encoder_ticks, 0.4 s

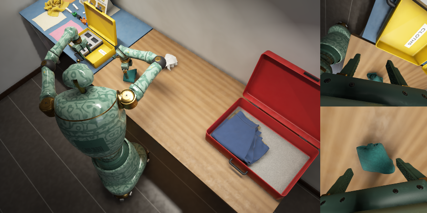R joints 112 46 -98 110 -118 104 -50, 506 -199 84, -1 0 -100, 99 -16 -1, 110. L joints 110 15 -79 53 145 -125 -41, 635 102 170, -15 -22 -96, 82 -57 0, 66. Torso joints 191. Base. Camera -707 -496 1533, 52 5 -86, -6 -99 -9
3327,2567,936,3297,701,3226,1485,110,3296,2223,1145,2650,3703,625,1586,66,191,0,0,2048

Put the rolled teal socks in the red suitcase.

3279,2556,917,3285,678,3175,1459,110,3296,2223,1145,2650,3703,625,1586,66,191,0,0,2048
